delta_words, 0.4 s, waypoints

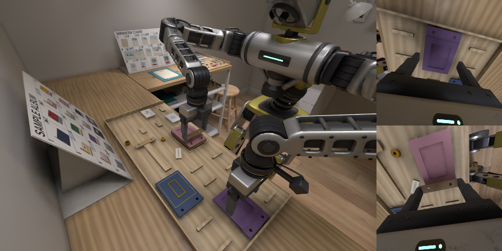R 33 402 507, 0 100 0, 79 0 62, 84. L 149 410 246, 0 100 0, -78 0 -62, 90. Base. Camera 472, 1 59 80, 100 -2 0

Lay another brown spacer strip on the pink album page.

R right 3 near 1 ccw 1 close 3 L left 1 tipaway 0 B500500500
